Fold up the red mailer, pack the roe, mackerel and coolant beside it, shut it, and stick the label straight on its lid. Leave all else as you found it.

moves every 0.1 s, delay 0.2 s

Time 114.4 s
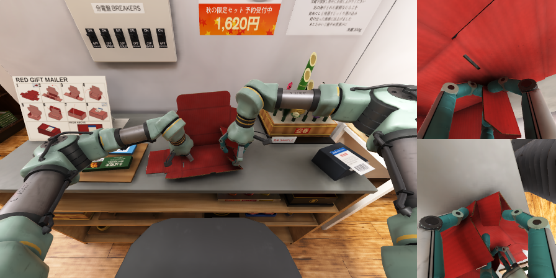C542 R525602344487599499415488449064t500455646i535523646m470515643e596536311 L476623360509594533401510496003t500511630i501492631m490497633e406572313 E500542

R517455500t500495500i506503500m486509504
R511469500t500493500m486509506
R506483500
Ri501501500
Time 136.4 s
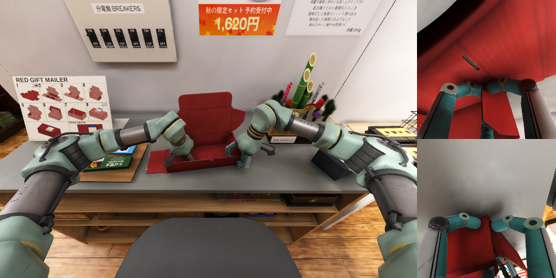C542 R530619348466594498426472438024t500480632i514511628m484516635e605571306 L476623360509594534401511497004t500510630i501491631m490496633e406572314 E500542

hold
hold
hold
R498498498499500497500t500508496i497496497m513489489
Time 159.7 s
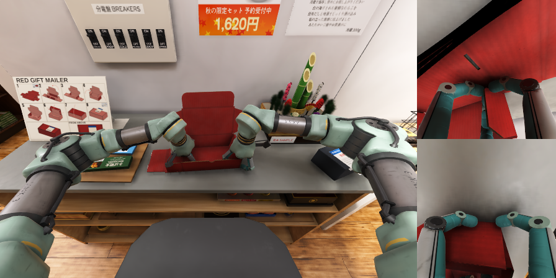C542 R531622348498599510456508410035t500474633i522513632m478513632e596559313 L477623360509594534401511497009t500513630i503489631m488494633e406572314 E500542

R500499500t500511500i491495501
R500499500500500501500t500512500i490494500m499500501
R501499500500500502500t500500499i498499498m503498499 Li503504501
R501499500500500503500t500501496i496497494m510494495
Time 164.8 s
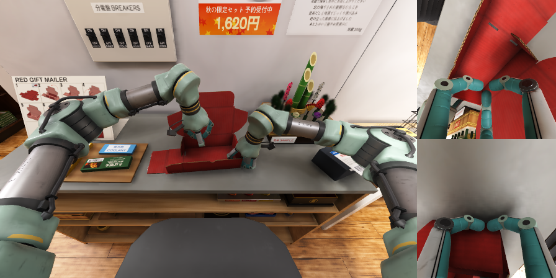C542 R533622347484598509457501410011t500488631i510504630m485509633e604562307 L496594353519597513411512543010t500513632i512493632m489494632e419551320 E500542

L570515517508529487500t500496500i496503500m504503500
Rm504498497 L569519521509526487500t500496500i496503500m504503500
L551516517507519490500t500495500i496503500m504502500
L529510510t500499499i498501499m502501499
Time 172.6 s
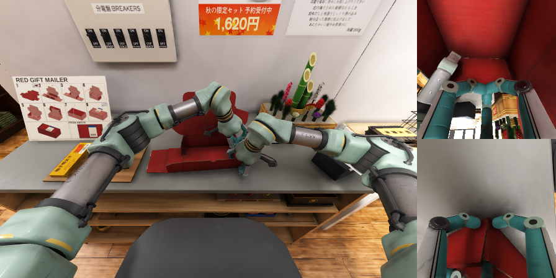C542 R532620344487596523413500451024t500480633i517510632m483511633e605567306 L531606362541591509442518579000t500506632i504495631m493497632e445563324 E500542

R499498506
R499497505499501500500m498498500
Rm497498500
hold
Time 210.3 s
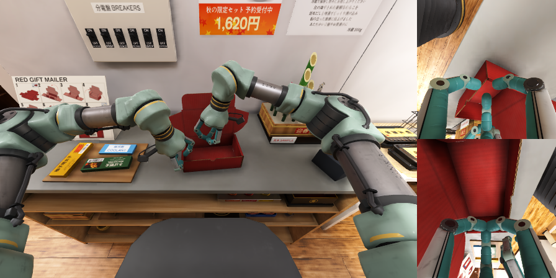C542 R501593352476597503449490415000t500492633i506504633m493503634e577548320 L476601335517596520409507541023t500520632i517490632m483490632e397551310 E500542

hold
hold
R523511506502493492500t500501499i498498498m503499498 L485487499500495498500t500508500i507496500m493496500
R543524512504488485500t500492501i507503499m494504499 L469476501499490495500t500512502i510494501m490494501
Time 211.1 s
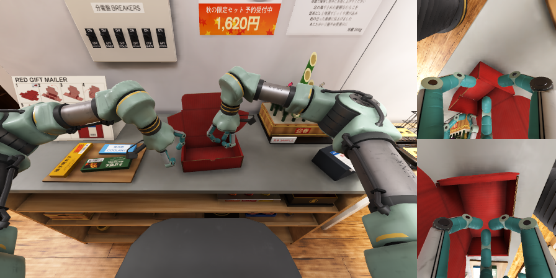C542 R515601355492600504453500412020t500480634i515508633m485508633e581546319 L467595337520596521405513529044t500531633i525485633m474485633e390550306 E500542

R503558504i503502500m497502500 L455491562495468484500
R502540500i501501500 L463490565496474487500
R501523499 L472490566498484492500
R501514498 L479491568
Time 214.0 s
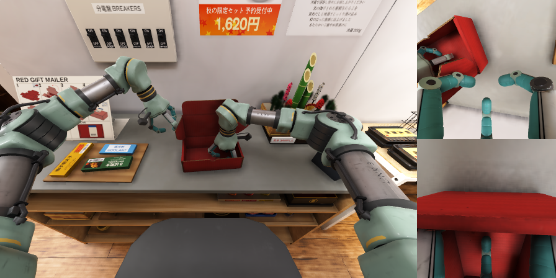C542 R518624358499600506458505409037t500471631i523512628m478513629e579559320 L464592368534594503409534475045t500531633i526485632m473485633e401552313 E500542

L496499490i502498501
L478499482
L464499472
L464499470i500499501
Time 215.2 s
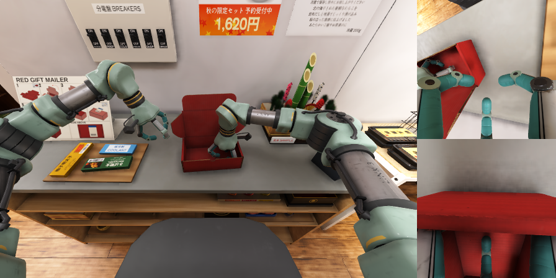C542 R518624358499600506458505409037t500472631i523513628m478513629e579558320 L456592357534594503409534475046t500531633i527485632m473485633e389554305 E500542

R501458497t500515493i482490490m518490489 L521494443510537510500
R501446496t500512495i486492492m514492492 L531496463509536511500e519482514
R502444495t500494507i507504510m493504510 L544500482506532512500e538479527
R508452495498500500500t500495508i504504510m495504511 L560505498504529514500
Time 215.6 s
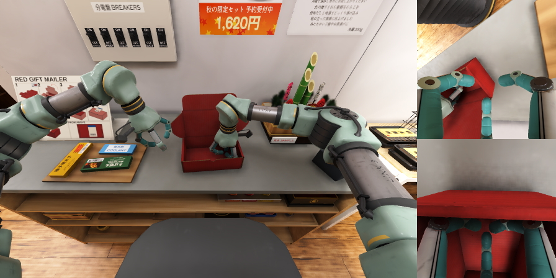C542 R518617357500600505458505409004t500486625i508504622m493504622e580552319 L460590340527596502404526510046t500531633i527485632m473485633e388550303 E500542

R517464494496500500500t500498507i503503508m496503509 L571509506503527514500
R525481494t500504502i498499503m501500503 L563511510503525513500
R521491495497501500500t500506501i496498501m504498501 L541508507503517508500
Rt500506500i496498500m504498500
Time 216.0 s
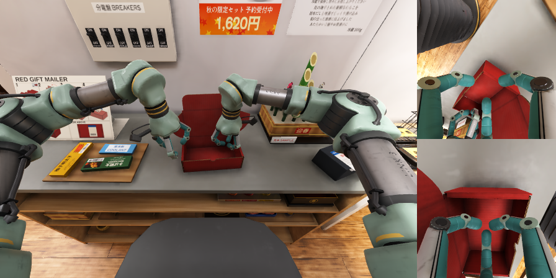C542 R520602356499600503458503409012t500484633i512507632m488507632e582543318 L477592339513599500410512541046t500531633i527485632m473485633e408543315 E500542

Rt500505500i495497500m504497500
R499499498500500499500t500505500i495497500m505497500 L499499499500501500500
Rt500505500
Rt500504497i495497496m505497496
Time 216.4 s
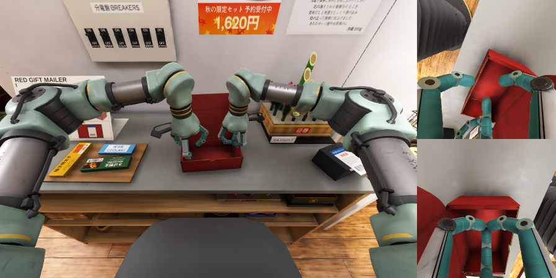C542 R524601355499600502458501409002t500490633i508504633m492505633e584543317 L484594340508600501414506551046t500531633i527485632m473485633e413541317 E500542

Rt500504497i495497496m505498496
R499498499m505497496 L500498498500499500500
R494497499 L497497496500496499500
L497497496500496498500
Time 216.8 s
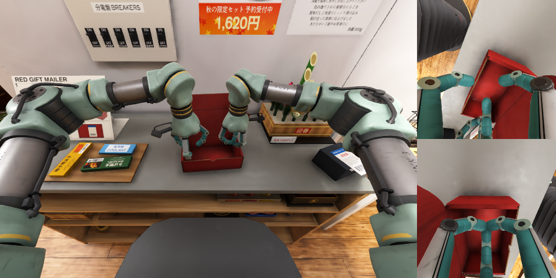C542 R524601355500600502458501409000t500492633i506503634m493504634e584543317 L484594340507600500415506552046t500531633i527485632m473485633e414541317 E500542

R507500499499500500500 L506502503501505501500
R522504498498500500500 L517510513503519505500
R525505498 L523519528504530508500
L521528537505535508500
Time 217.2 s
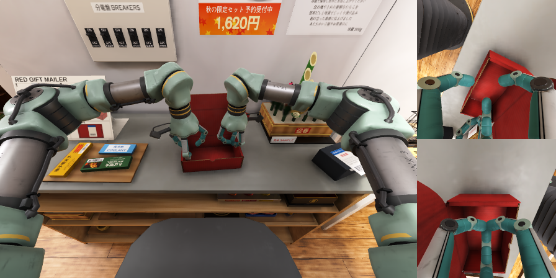C542 R524601355500600501458501409000t500492633i506503634m493504634e585543317 L485594340508600501415507552046t500531633i527485632m473485633e415541318 E500542

R508501499 L513539535504530506500
L505550527504522504500
L500559516
L499561508502506501500
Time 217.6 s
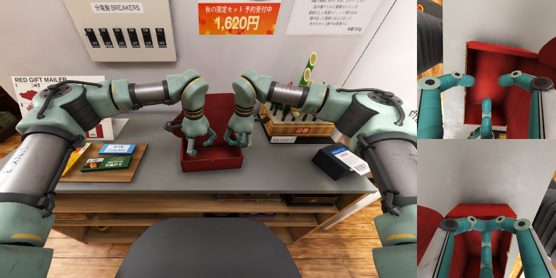C542 R529603355500600500458500409000t500492633i506503634m493504634e587544315 L490601349501600503434498575046t500531633i527485632m473485633e424542320 E500542

L499550503
L500536500
L500522499
L500514498
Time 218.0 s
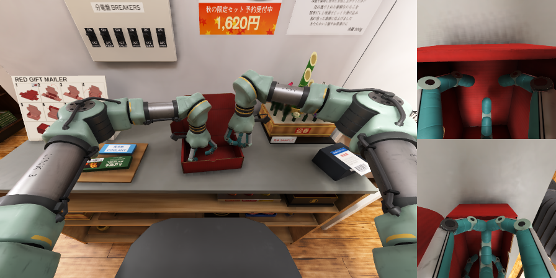C542 R530603355500600500458500409000t500492633i506503634m493504634e588543315 L490621354500600505443496582046t500531633i527485632m473485633e427554322 E500542

Lm501500500
R499500500i495498497 Lt500498500i497501501m504502500
L499510499t500496499i495502500m506503499
hold
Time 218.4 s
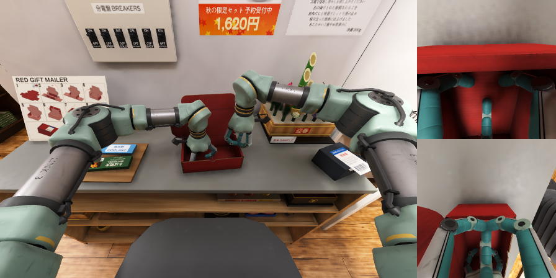C542 R530602355500600500458500409000t500492633i506503634m493504634e588544316 L491623355500600506443495582046t500532632i527485630m473485631e427555323 E500542

hold
Li498500502m500499501
Rt500503498 Lt500500501i500499503m498498502
Lt500501501i501499503m497498502
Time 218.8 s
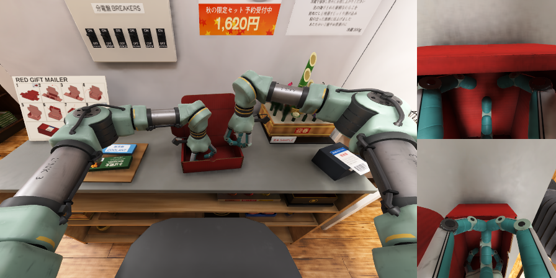C542 R529603355500600500458500409000t500492633i506503634m493504634e588544316 L490624355500600505443495582037t500528631i523487628m479488629e427555323 E500542

R499499500 Li502499504m496498503
Lt500502502i502498504
Li503498504m496497503
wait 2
R500503501 Lm495497503
R500507501500499500500
R501511501
R500512501
R500512500
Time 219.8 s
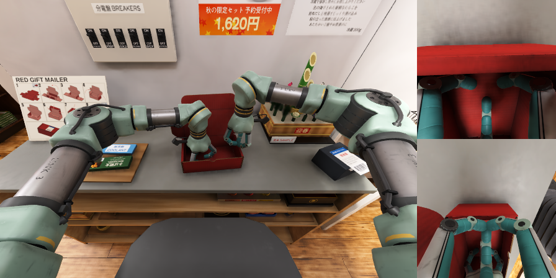C542 R529603356500600500458500409000t500492633i506503634m493504634e588544316 L491624355500600505443495582037t500528630i523487628m478488629e427555323 E500542

R500512500
R500513500t500505497i492496495m508496495 Lt500502502
R501515500t500511493i485491488m516491487
R501516500t500516488i479488480m522488479
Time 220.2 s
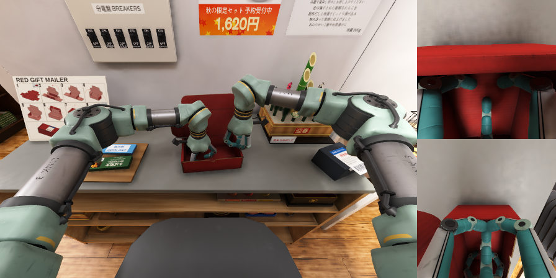C542 R529606356500600500459500409000t500493632i506504632m494504633e588546317 L491624355500600506443495582037t500528631i523487628m478488629e427556323 E500542

R501517500t500516488i478487480
R501518500m521488480
R501519500
hold
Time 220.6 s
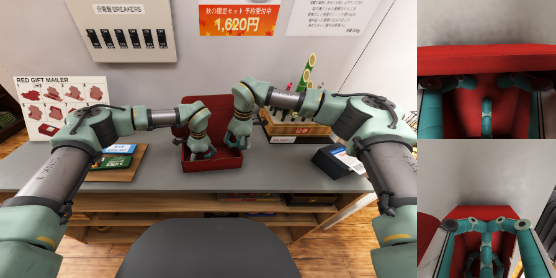C542 R529606357500600501459500409000t500494631i505504631m495503631e588547318 L491624356500600506443495582038t500528631i523487628m477488629e428556324 E500542

hold
R501513500t500515489i479488481m520488481
R501507500t500506494i488493489m512493489
R501501500t500490500i506503498m493504498
R501492499499502500500t500481502i519511501m482511501
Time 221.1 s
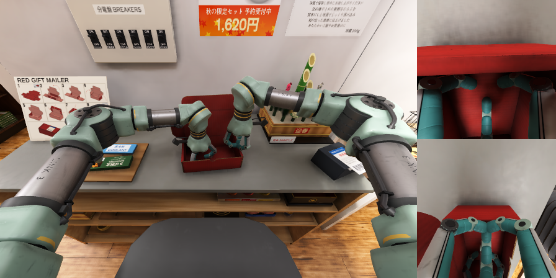C542 R529606357500600500459500409000t500494631i505503631m495503631e587546318 L491624356500600506443495582038t500528631i523487628m477487629e428556324 E500542

R506476494497512502500t500477504i521512503m481512503
R512462487494524505500t500479504i519511503m484510503
R519461488494533509500t500490501i509505501
R525469494495537512500t500497500i503502500m496502500
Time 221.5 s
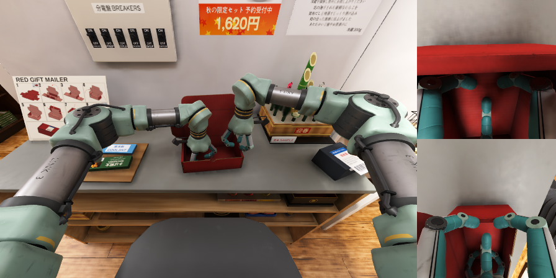C542 R531602355499600498450497413039t500471633i524514632m477514633e589544316 L491624355500600506443495582038t500528631i523487628m478487629e428555323 E500542

R530480503498539514500
R535487510500539515500t500501500
R538490516501540515500
R540492520501540515500
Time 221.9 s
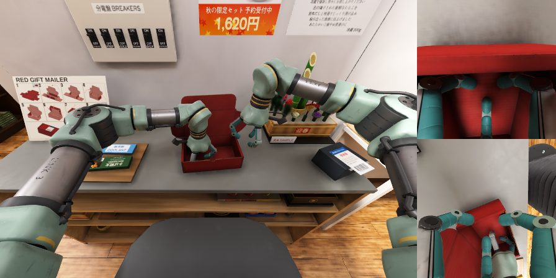C542 R537594354486599497424487436047t500468633i527516632m474516633e598544312 L491624355500600506443495582038t500528631i523487628m478487629e427555323 E500542

R538493524501540515500
R534494527502538515500
R528494532502533513500
R521493539502526510500
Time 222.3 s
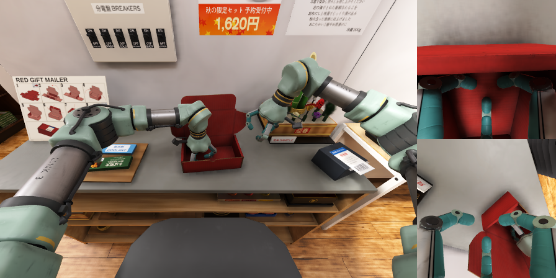C542 R550591361469595510407472478046t500469633i527516632m473516633e612552302 L490624355500600506443495582038t500528631i523487628m478487629e427555323 E500542

R513492552501516506500
R506492563
R497493565
R489496561
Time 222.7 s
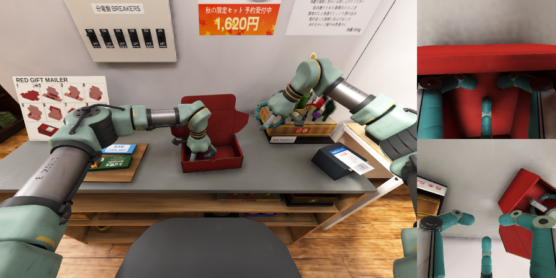C542 R556589376463591518407463499046t500469633i527516632m473516633e609553305 L490624355500600506443495582038t500528631i523487628m478487629e427556323 E500542

R481498553
R467501540
R457503527
R462503514
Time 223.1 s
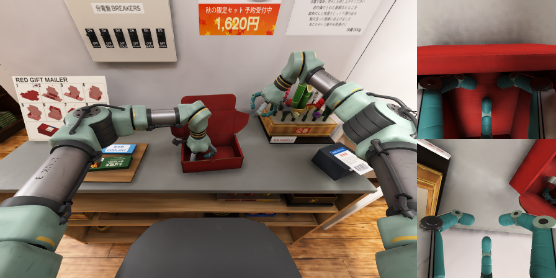C542 R552588394463591518407462500046t500469633i527516632m473516633e590548316 L490624355500600506443495582038t500528631i523487628m478487629e427555323 E500542

R476501506
hold
hold
hold
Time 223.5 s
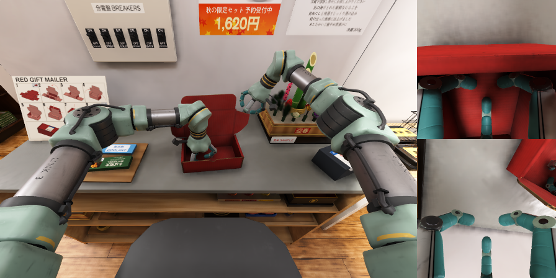C542 R543589398464591519407463500046t500469633i527516632m473516633e581548319 L491624355500600506443495582038t500528631i523487628m478487629e427555323 E500542

hold
R499500499
hold
R498501499
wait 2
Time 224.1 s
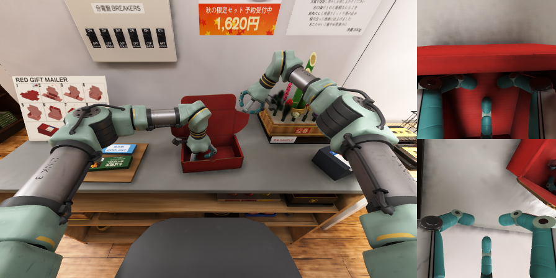C542 R543589398464591519407463499046t500469633i527516632m473516633e581548319 L490624355500600506443495582038t500528631i523487628m478487629e427555323 E500542

hold
hold
R498500491500501500500
R497501483
R501500475498501500500
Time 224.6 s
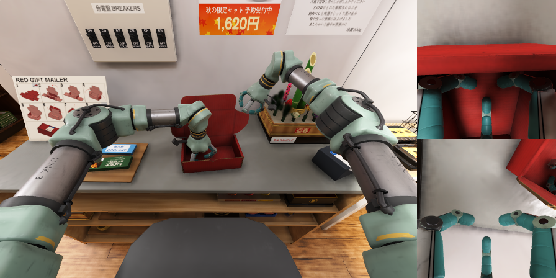C542 R542590397464591519407463499046t500469633i527516632m473516633e581548319 L490624355500600506443495582038t500528631i523487628m478487629e427555323 E500542

R506500469496501500500
R507500464493500499500
R505502459490500499500
R500503460488499499500i500499501
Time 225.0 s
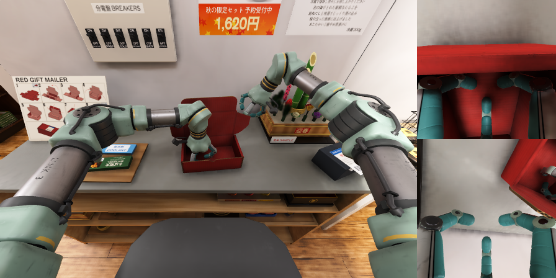C542 R543590389464592517407464502046t500469633i527516632m473516633e591550315 L490624355500600506443495582038t500528631i523487628m478487629e427555322 E500542

R495504463487500499500
R490504470487500499500
R486504476488500499500i502500500
R483502483491499499500i503500500
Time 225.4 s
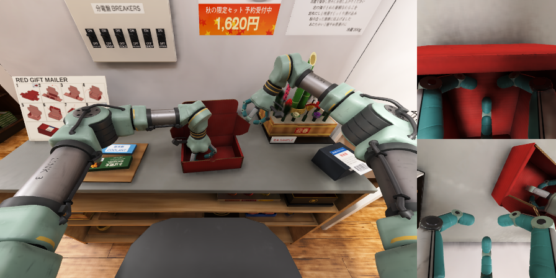C542 R542591377465594505407465507045t500469633i525515633m473516633e595550313 L490624355500600506443495582038t500528631i523488628m478487629e427555323 E500542

R480500488i503501500
R480498492
R483498494i503502501
R498498493
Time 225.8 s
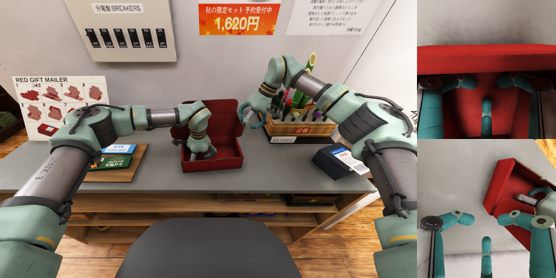C542 R538592373466594497406466509045t500469633i526514632m473516633e593550314 L490624355500600506443495582038t500528631i523488628m478487629e427555323 E500542

R515499490
R534499483i502502501
R543499477i501502500
R536499480i500502500
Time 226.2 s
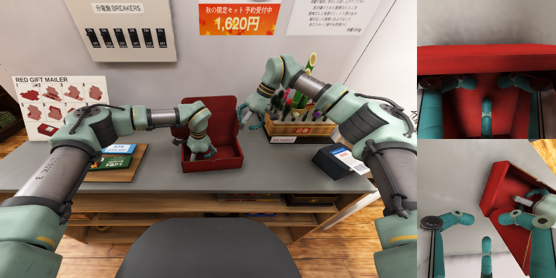C542 R538592370466594497406466508046t500469633i528515633m473516633e593550314 L491624355500600506443495582038t500528631i523488628m477487629e427555323 E500542

Ri499500499
R508500494
R501500498i499499500
hold
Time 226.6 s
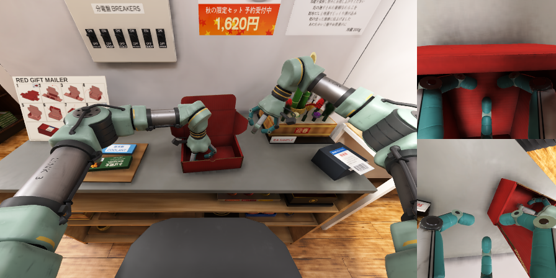C542 R548592365466594497406466508047t500469633i528516633m473516633e604550308 L490624355500600506443495582038t500528631i523488628m478487629e427556323 E500542

hold
hold
hold
R500498501
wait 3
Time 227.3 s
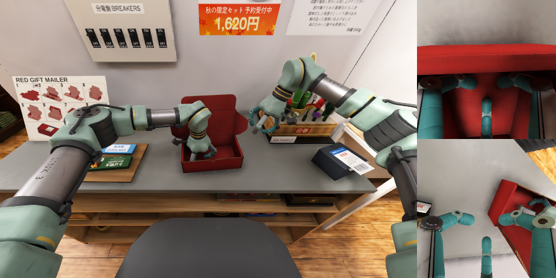C542 R549592365466594497406466508046t500469633i527516633m473516633e604550308 L490624355500600506443495582038t500528631i523488628m478487629e427555323 E500542

hold
R510499482500498499500 L499498499
R521498464502495496500 L499486499
R530495447504488492500 L499464498
R532490440507480487500 L499441495500499500500i503498503
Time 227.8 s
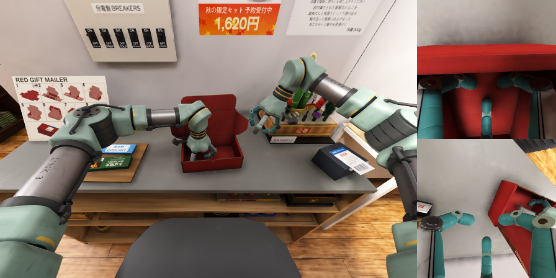C542 R550592363466594497406467508046t500469633i527516633m473516633e605550307 L490624355500600506443495582038t500528631i523487629m477487630e427555322 E500542

R530483438509474483500 L499429489499494499500t500501500i502499501
R528477438509471481500 L497432482498487497500t500501500
R525472439509471480500 L493446469496476495500
R523470442509472481500 L486459458495467493500
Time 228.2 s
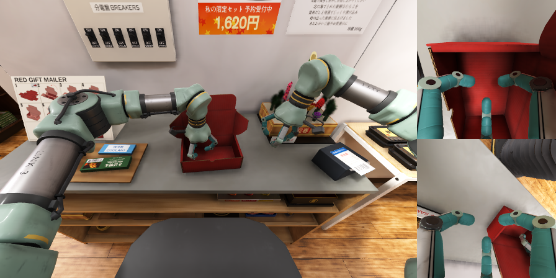C542 R561588342482598500403483482046t500469633i527516633m473516633e619545294 L490605352500600505439496579045t500530632i527485632m474485632e425543321 E500542

R516476458506479486500 L475471458494462491500
R509485475 L461477466495462488500
R503493490 L442482477495465486500
L426485483496468486500
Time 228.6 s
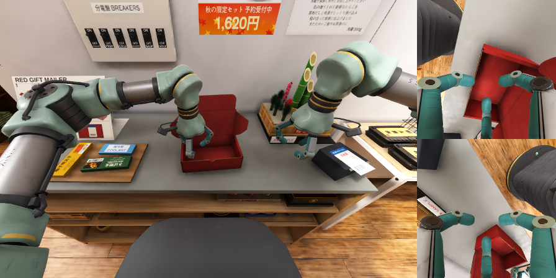C542 R568580328499600505409501458046t500469633i527516633m473516633e625537286 L484594341508600501415506552045t500531632i527485632m474485632e413541318 E500542

L418490483496469493500
L419495479496469502500
L425502471495468512500
L433506466495469518500
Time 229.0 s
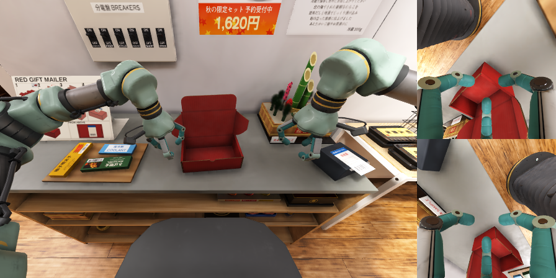C542 R568580327499600505410502457046t500469633i527516633m473516633e625536286 L462590335518598502403517519045t500531632i527485632m474485632e389546304 E500542

L453507472496477516500
L473504482
hold
hold
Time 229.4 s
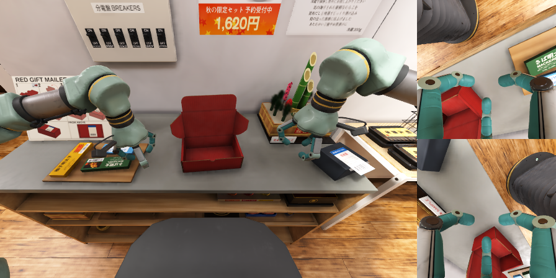C542 R568580328499600505410502457046t500469633i527516633m473516633e625536286 L444592327502600501400502491045t500531632i527485632m474485632e380543297 E500542

L500499499
hold
hold
hold
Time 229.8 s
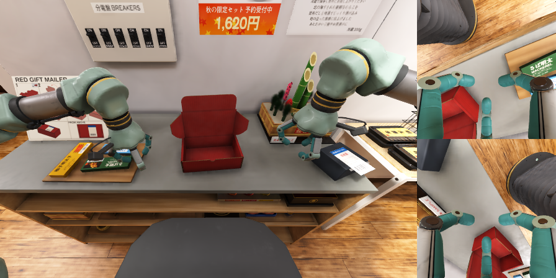C542 R568580328499600505410501457046t500469633i527516633m473516633e625536286 L443593326500600500400500490045t500531632i527485632m474485632e380543296 E500542

R500498498 L499499499
hold
hold
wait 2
B500504500
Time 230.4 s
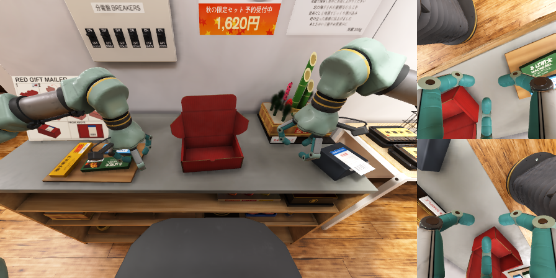C542 R568580327499600505410502457046t500469633i527516633m473516633e625536286 L443593327500600500400500490045t500531632i527485632m474485632e380543296 E500542

B499517500
B499533500
B499544500
B499544500
R497498499 B499535500
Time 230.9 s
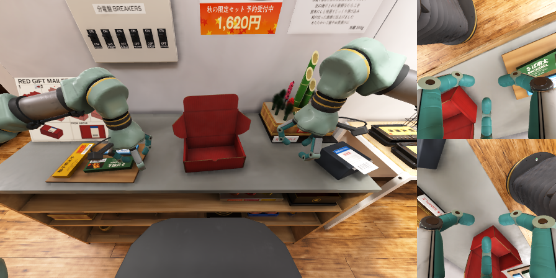C542 R567580327498600505410501457046t500469633i527516633m473516633e622536286 L442592326499600500400499490045t500531632i527485632m474485632e377543296 E500542

L505497499 B499519500
hold
hold
hold
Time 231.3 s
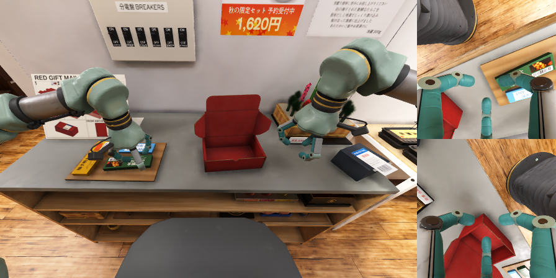C542 R569579327501600505410503457046t500469633i527516633m473516633e629536286 L444593327501600500400501490045t500531632i527485632m474485632e384543296 E500542

hold
hold
hold
hold
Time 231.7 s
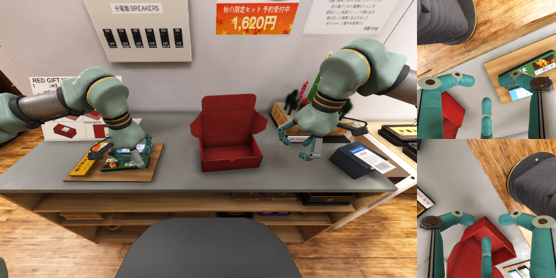C542 R568580327499600505410501457046t500469633i527516633m473516633e624536286 L442592326500600500400500490045t500531632i527485632m474485632e379543296 E500542

hold
L462499515500501500500t500502502i503498504m496497504
L422499531500502500500t500506508i511493514m489493514
L390500543500503500500t500521514i513492512m486492512
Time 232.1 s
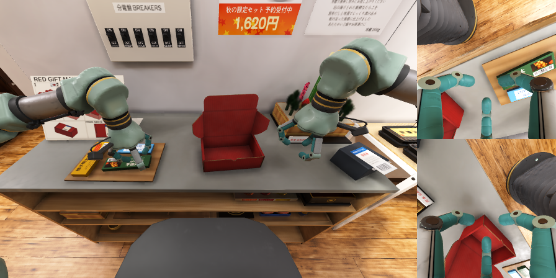C542 R568580327500600505410502457046t500469633i527516633m473516633e625536286 L443592326500600500400500490045t500531632i527485632m474485632e380543296 E500542

L384502543500504500500t500521511i516490509m484491509
L393503540501505501500m489494503
L406504535501505501500t500507501
L421505530501504501500t500502500i503499500
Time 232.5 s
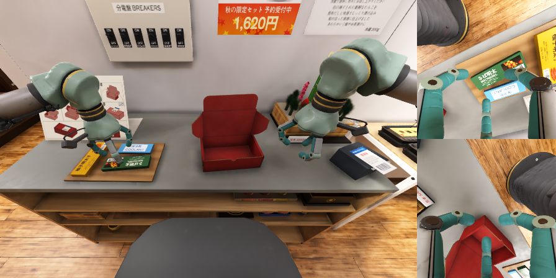C542 R568580327500600505410502457046t500469633i527516633m473516633e625536286 L413593339501600500400501494084t500551646i543475646m458475646e370543283 E500542

L434507525500504501500
L448509519500504501500
L462512514500504501500
L477525508501504501500
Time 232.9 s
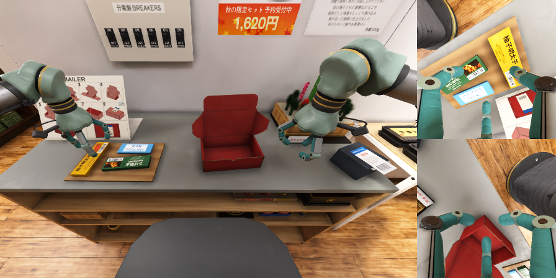C542 R568580327499600505410502457046t500469633i527516633m473516633e625536286 L390595348501600500400501498093t500555647i547473647m453473646e368543281 E500542

L488536504
L495532501
L499520500
hold
